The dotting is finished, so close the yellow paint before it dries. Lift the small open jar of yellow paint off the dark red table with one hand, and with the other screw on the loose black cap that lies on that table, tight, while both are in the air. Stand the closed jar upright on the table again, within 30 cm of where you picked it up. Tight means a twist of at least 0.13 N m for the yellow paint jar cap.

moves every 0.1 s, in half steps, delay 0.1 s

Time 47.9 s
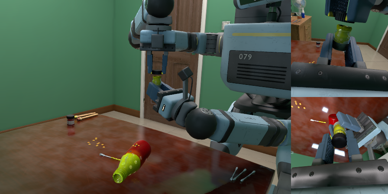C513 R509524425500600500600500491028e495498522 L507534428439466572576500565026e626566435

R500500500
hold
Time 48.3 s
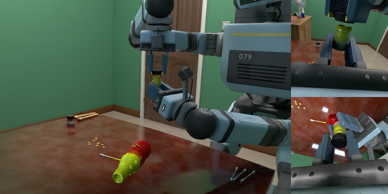C513 R509524425500600500600500491028e495498522 L507534428439466572576500565026e626566435

R502508504
R501508502
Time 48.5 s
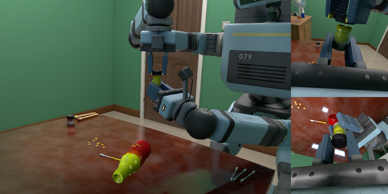C513 R509524426500600500600500491028e495499523 L507534428439466572576500565026e626566435

R500508500
R500508500
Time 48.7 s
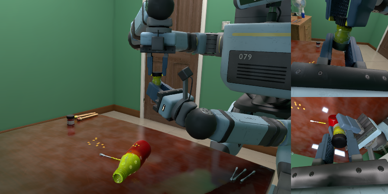C513 R509525426500600500600500491028e495499523 L507534428439466572576500565026e626566435

R500506500
R500506500
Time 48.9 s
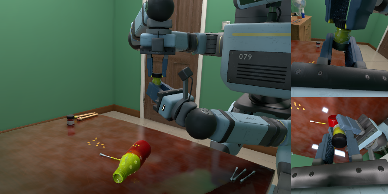C513 R509526426500600500600500491028e495500523 L507534428439466572576500565026e626566435

R500506500
hold
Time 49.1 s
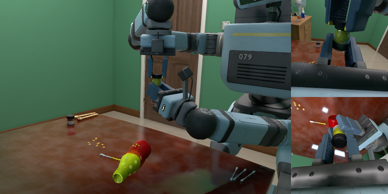C513 R509527426499600500600501491028e495500523 L507534428439466572576499565026e626566435

hold
hold
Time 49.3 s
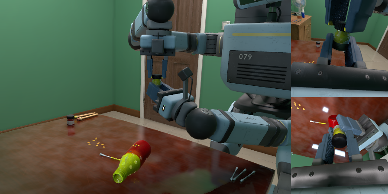C513 R509527426499600500600501491028e495500523 L507534428439466572576499565026e626566435

hold
hold
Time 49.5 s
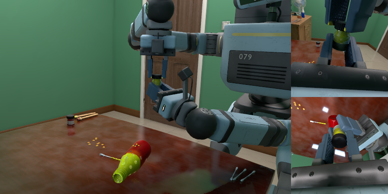C513 R509527426499600500600501491028e495500523 L507534428439466572576499565026e626566435

hold
hold
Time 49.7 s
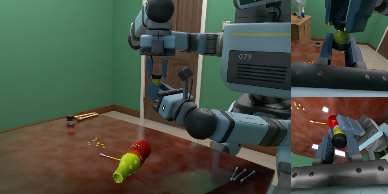C513 R509527426499600500600501491028e495500523 L507534428439466572576499565026e626566435

hold
R500502500499526498500 L500498500499496503500
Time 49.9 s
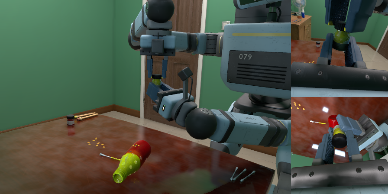C513 R509527426499600500600501491028e495500523 L507534428439466572576499565026e626566435

R500502500499558498500 L500498500499490503500
R500502500502582499500 L500498500500486500500
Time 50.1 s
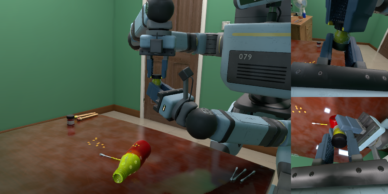C513 R509527426500600500595500470028e495500523 L507534428437466569574500567026e627568435

R502502499502598499500 L499498498501482502500
R502504499500606500500 L499498498499480503500
